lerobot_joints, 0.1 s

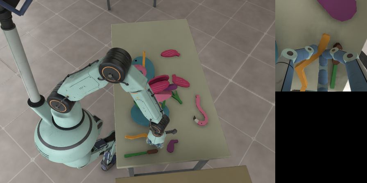R joints 66 35 113 21 30 78, 149 -420 37, 0 1 -100, -95 -32 0, 7, tips 0 -15 147, 4 9 142, -5 8 143. Torso joints 187. Base. Camera -233 -626 1201, 41 36 -84, 64 -77 -1
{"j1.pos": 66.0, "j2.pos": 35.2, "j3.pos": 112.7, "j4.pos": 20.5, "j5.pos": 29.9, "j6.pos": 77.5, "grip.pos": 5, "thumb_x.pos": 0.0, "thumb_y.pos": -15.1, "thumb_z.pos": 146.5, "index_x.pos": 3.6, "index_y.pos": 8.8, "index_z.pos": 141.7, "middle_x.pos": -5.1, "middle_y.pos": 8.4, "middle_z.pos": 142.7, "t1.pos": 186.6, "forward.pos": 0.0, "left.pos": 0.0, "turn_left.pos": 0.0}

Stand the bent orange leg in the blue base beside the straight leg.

{"j1.pos": 66.1, "j2.pos": 34.3, "j3.pos": 112.7, "j4.pos": 19.9, "j5.pos": 30.9, "j6.pos": 78.1, "grip.pos": 0, "thumb_x.pos": 0.0, "thumb_y.pos": 6.9, "thumb_z.pos": 133.5, "index_x.pos": 4.4, "index_y.pos": -6.1, "index_z.pos": 137.6, "middle_x.pos": -0.1, "middle_y.pos": -7.6, "middle_z.pos": 135.7, "t1.pos": 186.6, "forward.pos": 0.0, "left.pos": 0.0, "turn_left.pos": 0.0}
